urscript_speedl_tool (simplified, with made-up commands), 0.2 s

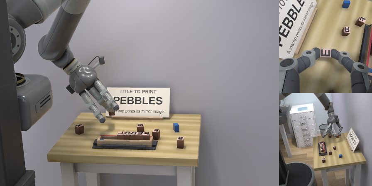R -123 505 1551, 63 77 4, 12 -4 -99, 19, tips 0 -23 176, 30 126 155, 0 20 178, -30 126 155. Camera 587, -1 29 96, 100 3 0

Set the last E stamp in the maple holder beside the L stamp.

speedl(in_tool([0.015, 0.077, -0.018, 0.77, 0.06, -0.94]), a=5)
rq_move(248)
set_thumb([0.000, 0.000, 0.000])
set_index([0.000, 0.000, 0.000])
set_middle([0.000, 0.000, 0.000])
set_ring([0.000, 0.000, 0.000])
